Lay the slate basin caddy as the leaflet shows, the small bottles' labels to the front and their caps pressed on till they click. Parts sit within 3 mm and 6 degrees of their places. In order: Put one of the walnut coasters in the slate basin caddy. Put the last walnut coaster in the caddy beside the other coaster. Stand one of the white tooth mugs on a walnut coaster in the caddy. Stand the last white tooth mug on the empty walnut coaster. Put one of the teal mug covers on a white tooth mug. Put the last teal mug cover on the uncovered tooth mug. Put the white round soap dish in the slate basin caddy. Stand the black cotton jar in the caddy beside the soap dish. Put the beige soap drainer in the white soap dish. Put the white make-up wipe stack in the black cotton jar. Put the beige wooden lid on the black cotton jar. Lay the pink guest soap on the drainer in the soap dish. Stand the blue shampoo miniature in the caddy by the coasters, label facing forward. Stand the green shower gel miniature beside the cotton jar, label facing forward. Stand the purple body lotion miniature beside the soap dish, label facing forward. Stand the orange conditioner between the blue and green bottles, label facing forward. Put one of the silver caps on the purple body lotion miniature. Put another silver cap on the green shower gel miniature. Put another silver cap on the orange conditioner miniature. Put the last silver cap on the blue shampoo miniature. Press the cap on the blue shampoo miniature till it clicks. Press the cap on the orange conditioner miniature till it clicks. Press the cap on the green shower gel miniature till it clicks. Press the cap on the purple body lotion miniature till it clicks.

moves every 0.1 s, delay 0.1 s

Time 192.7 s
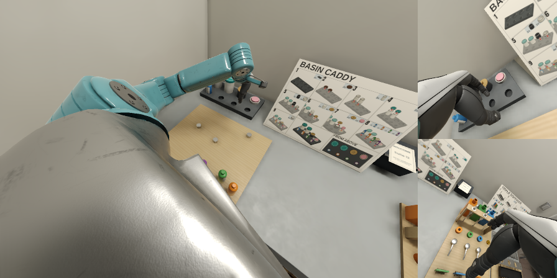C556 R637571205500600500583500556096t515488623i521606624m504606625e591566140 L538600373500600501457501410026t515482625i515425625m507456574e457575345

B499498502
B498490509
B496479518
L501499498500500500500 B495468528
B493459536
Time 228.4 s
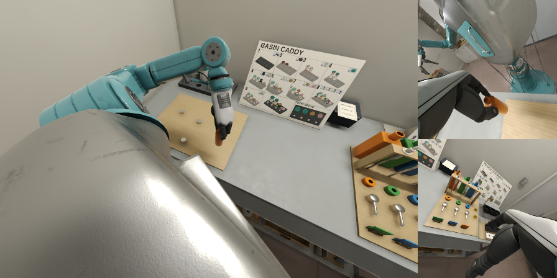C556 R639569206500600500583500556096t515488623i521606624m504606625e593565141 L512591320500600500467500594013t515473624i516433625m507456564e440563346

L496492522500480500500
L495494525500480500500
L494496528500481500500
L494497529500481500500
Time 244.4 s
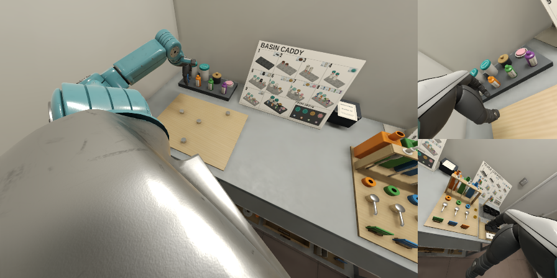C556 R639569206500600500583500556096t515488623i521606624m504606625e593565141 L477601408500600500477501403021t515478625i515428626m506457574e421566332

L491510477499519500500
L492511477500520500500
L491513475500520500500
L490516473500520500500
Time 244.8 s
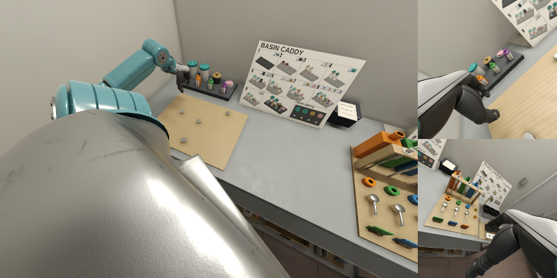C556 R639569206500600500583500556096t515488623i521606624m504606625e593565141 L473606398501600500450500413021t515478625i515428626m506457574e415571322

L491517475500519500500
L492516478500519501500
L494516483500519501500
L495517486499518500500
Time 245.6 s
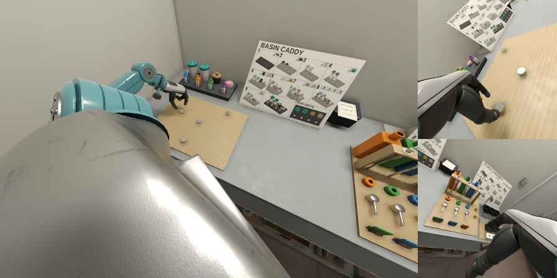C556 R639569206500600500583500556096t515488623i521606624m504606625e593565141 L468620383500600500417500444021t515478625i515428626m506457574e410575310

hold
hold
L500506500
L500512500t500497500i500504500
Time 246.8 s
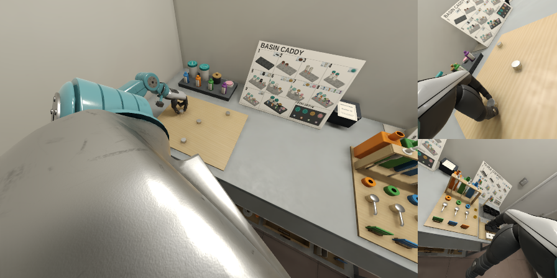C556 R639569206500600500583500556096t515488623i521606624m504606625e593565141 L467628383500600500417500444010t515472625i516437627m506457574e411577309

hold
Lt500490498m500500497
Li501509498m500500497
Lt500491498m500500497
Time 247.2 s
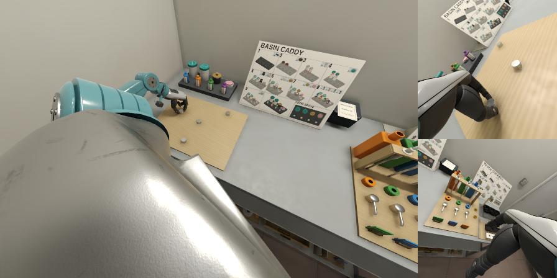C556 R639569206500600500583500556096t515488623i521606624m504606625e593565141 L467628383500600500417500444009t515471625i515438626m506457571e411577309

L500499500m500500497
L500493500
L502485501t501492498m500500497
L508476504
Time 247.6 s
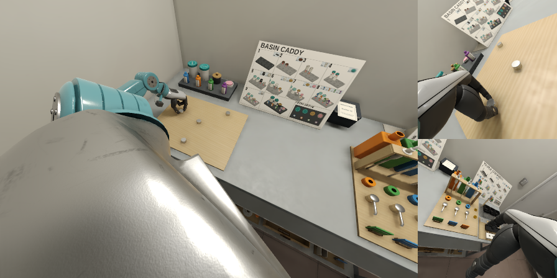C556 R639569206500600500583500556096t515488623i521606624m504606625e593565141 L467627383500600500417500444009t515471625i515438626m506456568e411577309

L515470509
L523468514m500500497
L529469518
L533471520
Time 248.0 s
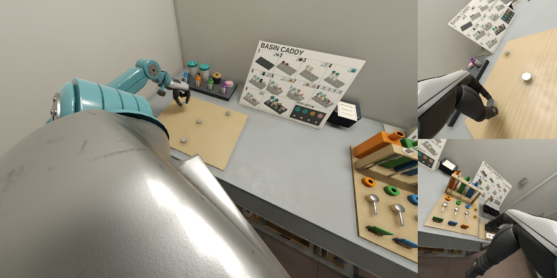C556 R639569206500600500583500556096t515488623i521606624m504606625e593565141 L473615386500600500417500444009t515472625i515438626m506456566e412573316

L534473520500501500500m500499498
L532475519
L528478517
L521484513
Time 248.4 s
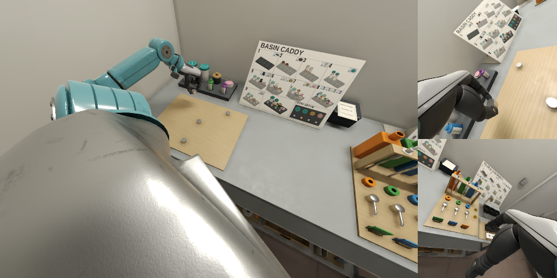C556 R639569206500600500583500556096t515488623i521606624m504606625e593565141 L487603394500600500417500444009t515472625i515438626m506455563e419565330

L514489508
L507495504
hold
hold
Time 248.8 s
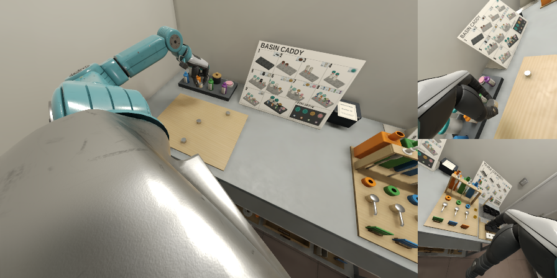C556 R639569206500600500583500556096t515488623i521606624m504606625e593565141 L494598398500600500417500444010t515472625i515438626m506455562e422559336

hold
hold
Le504510499
Le508519498
Le511524497
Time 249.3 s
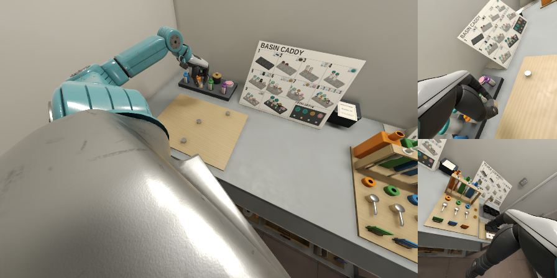C556 R639569206500600500583500556096t515488623i521606624m504606625e593565141 L494598398500600500417500444010t515472625i515438626m506455562e423561336

Le514525497
Le516525497
Le514519498
L500500500
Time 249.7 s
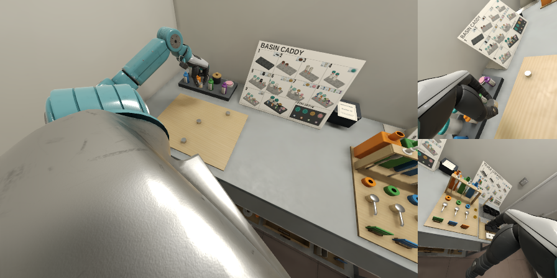C556 R639569206500600500583500556096t515488623i521606624m504606625e593565141 L494598398500600500417500444010t515472625i515438626m506455562e428571335

hold
hold
L508500505
L517500511
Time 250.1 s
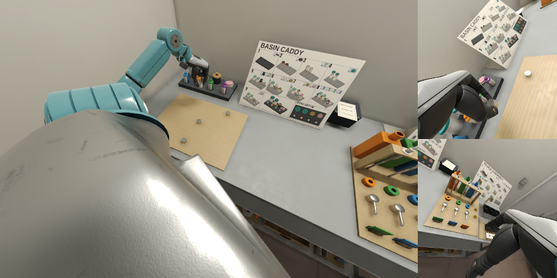C556 R639569206500600500583500556096t515488623i521606624m504606625e593565141 L494598398500600500417500444010t515472625i515438626m506455562e430574334

L528500519
L536500525t502491498e530487524
L541501529500499500500e541491524
L544503530e550496521
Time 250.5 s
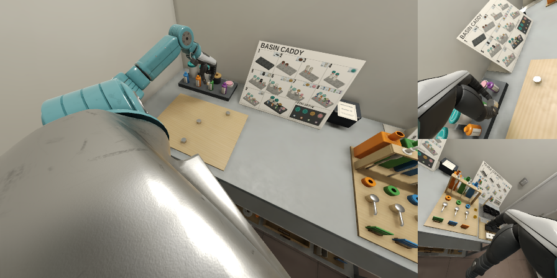C556 R639569206500600500583500556096t515488623i521606624m504606625e593565141 L504599405500600500417500444010t515472625i515438626m506455562e438569342

L543506529
L539510525
L527513517
L514514508
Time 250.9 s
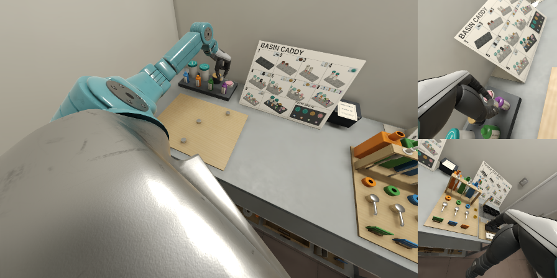C556 R639569206500600500583500556096t515488623i521606624m504606625e593565141 L521601417500600499417499444010t516472625i515438626m506455562e459567349

L505510503
hold
hold
hold
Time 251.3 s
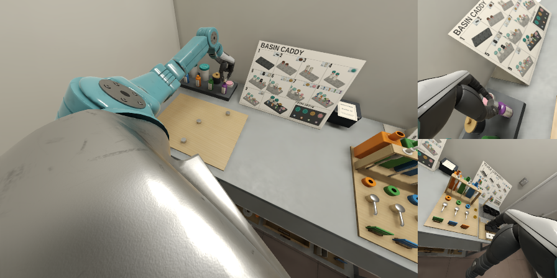C556 R639569206500600500583500556096t515488623i521606624m504606625e593565141 L525605419500600500417500444010t516472625i515438626m506455562e465567350

L500501500
L500503500
L500505500
L500505500
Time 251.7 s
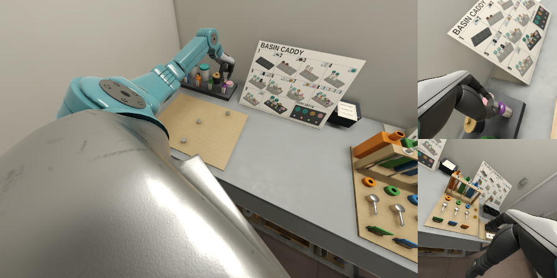C556 R639569206500600500583500556096t515488623i521606624m504606625e593565141 L525605419500600500417500444010t516472625i515438626m506455562e465568350

L500504500
L500504500
L500505500
L500505500
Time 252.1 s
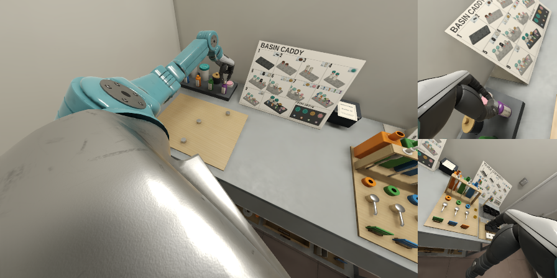C556 R639569206500600500583500556096t515488623i521606624m504606625e593565141 L525608419500600500417500444010t516472625i515438626m506455562e465568349

L500504500
L500504500501500500500
L500504500
hold
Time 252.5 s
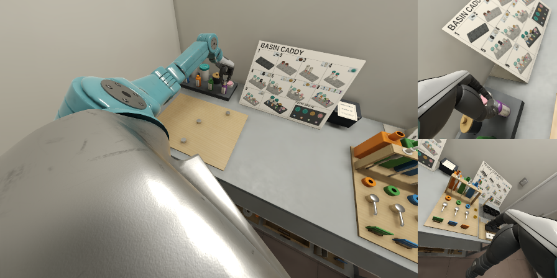C556 R639569206500600500583500556096t515488623i521606624m504606625e593565141 L525610419500600500417500444010t516472625i515438626m506455562e465569349

hold
Lt500493498i501506498
L500500500t500498499i500502499
Lt500501500i500499500
Lt500501500i500499500
Lt500502500i500498500
Lt500502500i499498500
Lt500506500i499493500m500500502
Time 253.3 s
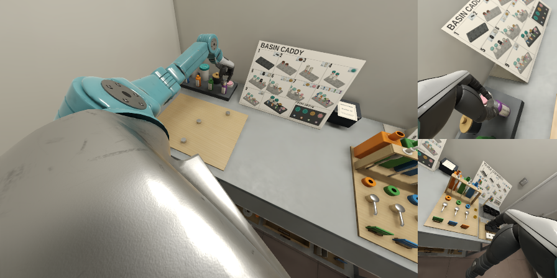C556 R639569206500600500583500556096t515488623i521606624m504606625e593565141 L525610419500600500417500444013t516474625i515436626m506455562e465569349

Lt500505500i500493500
Lt499502500m500501507
Li500498500m500501504
Lm500501508
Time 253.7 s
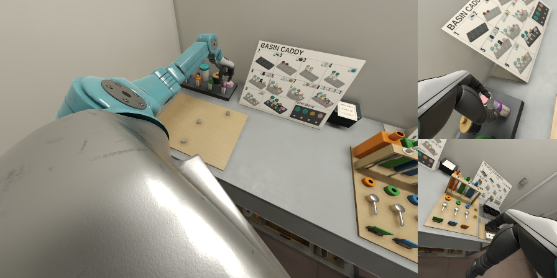C556 R639569206500600500583500556096t515488623i521606624m504606625e593565141 L525610419500600500417500444020t515478625i515429626m506456567e465569349

L500499500t500499500m500502504
Lm500501504
Lm500500502
L500498500i500501499
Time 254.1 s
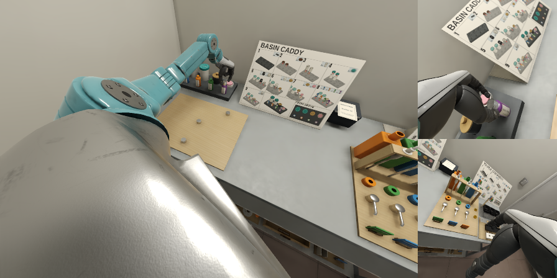C556 R639569206500600500583500556096t515488623i521606624m504606625e593565141 L525609419500600500417500444018t515477625i515429626m506458572e465569349

L500491500
L500484499t500501500i500499500m500499501
L501478490500499500500m500499501
L502476479500498500500i500499500
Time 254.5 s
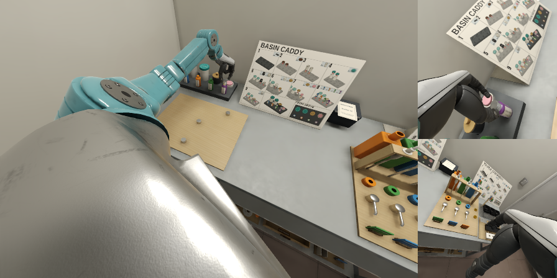C556 R639569206500600500583500556096t515488623i521606624m504606625e593565141 L525605419500600500417500444019t515477625i515429626m506457573e464568349

L502485466499496500500
L502496455499495500500
L503508451499494500500
L503516452499494499500
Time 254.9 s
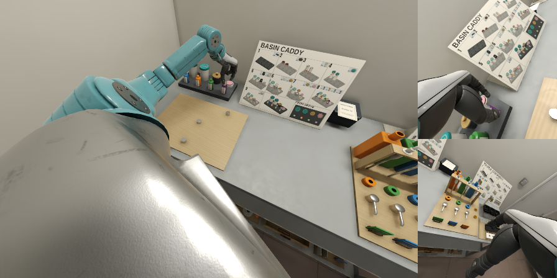C556 R639569206500600500583500556096t515488623i521606624m504606625e593565141 L526600403500600500421500439020t515478625i515428625m506456574e454570347

L503523455499495499500
L503528458499495500500
L502532465500496500500
L502533473500497500500
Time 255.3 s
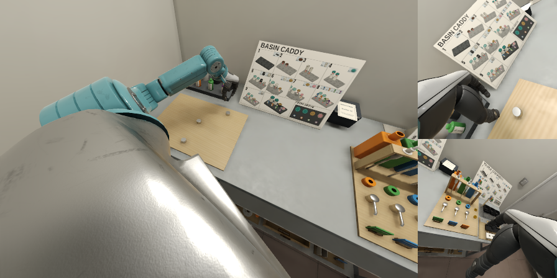C556 R639569206500600500583500556096t515488623i521606624m504606625e593565141 L527610385500600500426500432020t515478625i515428625m506456574e445577340

L501528485499498500500
L501520494
L500511499
hold
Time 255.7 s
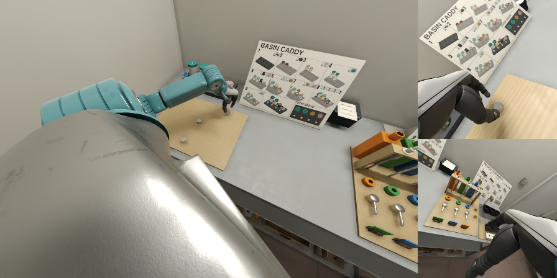C556 R639569206500600500583500556096t515488623i521606624m504606625e593565141 L528621379500600499428500431020t515478625i515428625m506456574e443583335

hold
L500500500
L500501500
L500507500
L500513500t500496500i500503500
L500516500501499500500t500494500i500505500
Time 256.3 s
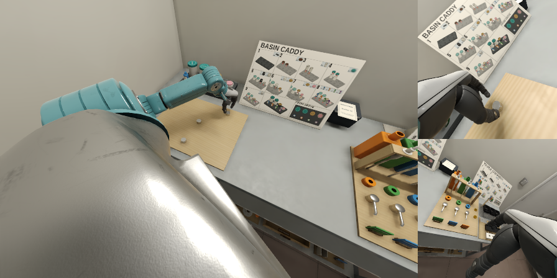C556 R639569206500600500583500556096t515488623i521606624m504606625e593565141 L528622379500600499428500431020t515478625i515428625m506456574e443583335

L500515500t500494500i500505500
L500509500t500495500i500505500
Lt500495500i500505500
Lt500495500i500505500
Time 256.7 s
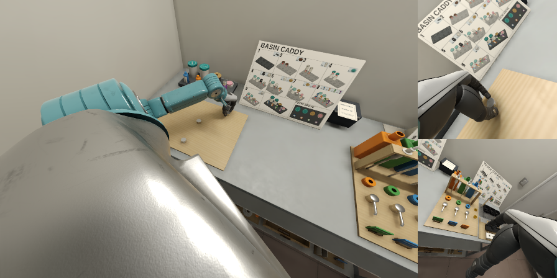C556 R639569206500600500583500556096t515488623i521606624m504606625e593565141 L528628379500600500429500430012t515472625i515433625m506456574e444586333

Lt500499500i500501500
Lt500496499i501505499
Lt501492497i502509497m500500497
hold
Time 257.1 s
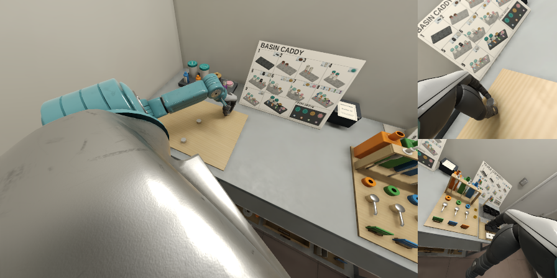C556 R639569206500600500583500556096t515488623i521606624m504606625e593565141 L528628379500600500429501430009t515470625i515435626m506456574e444586333

Lt501491498i501509498m500500497
Lm500500497
Lm500500497
L500499500m500500497
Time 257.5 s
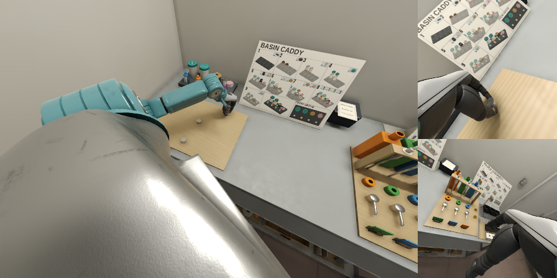C556 R639569206500600500583500556096t515488623i521606624m504606625e593565141 L528628379500600500429501430008t515469624i516436626m507456570e444586333

L500491500
L499482501m500500497
L496473508
L493467517
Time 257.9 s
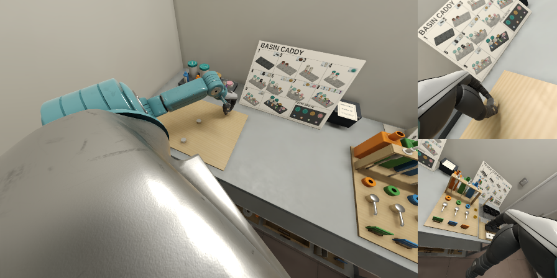C556 R639569206500600500583500556096t515488623i521606624m504606625e593565141 L527624379501600501429501430008t515469625i515436626m507456567e443584334

L489464527m500500497
L485466534500501501500
L483469538
L482472540m500499499
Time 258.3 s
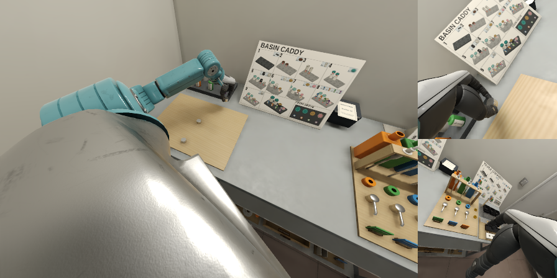C556 R639569206500600500583500556096t515488623i521606624m504606625e593565141 L523610390500600500428500430008t515469625i515436626m507456564e442576340

L481477542
L481482545
L480489547
L480496547500500500500
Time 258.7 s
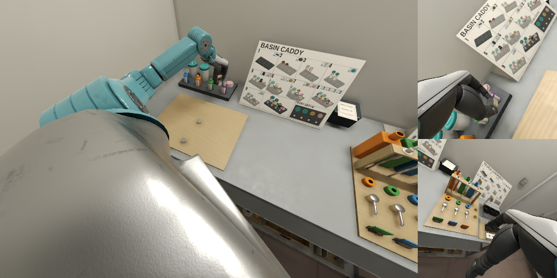C556 R639569206500600500583500556096t515488623i521606624m504606625e593565141 L515600408500600500428500431008t515469625i515436626m507455563e445568345

L481505543
L483512538
L489516524
L496516510
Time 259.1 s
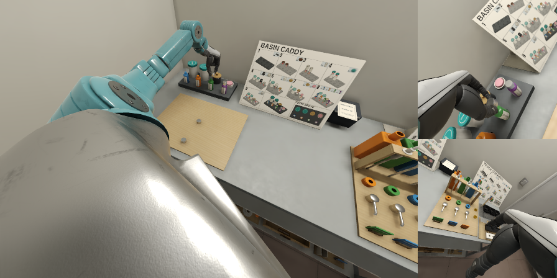C556 R639569206500600500583500556096t515488623i521606624m504606625e593565141 L507601426500600499428500431008t515469625i515436626m507455563e454564350

L499512502
hold
hold
hold
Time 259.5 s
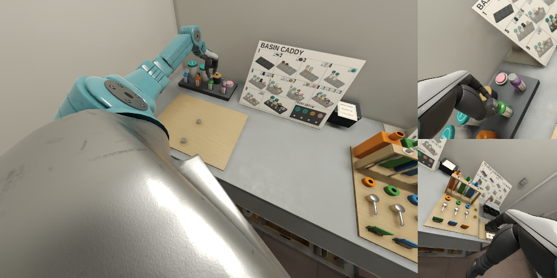C556 R639569206500600500583500556096t515488623i521606624m504606625e593565141 L506605429500600500428500431008t515469625i515436626m507455563e456565350

hold
L500502500
L500504499500499500500
L500506499
L500506500
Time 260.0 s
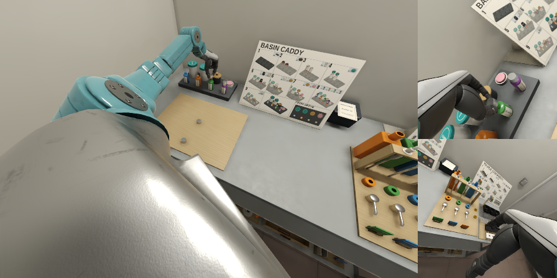C556 R639569206500600500583500556096t515488623i521606624m504606625e593565141 L506606429500600500428500430008t515469625i515436626m507455563e456565350

L500505500
L500505500
L500506500
L500506500
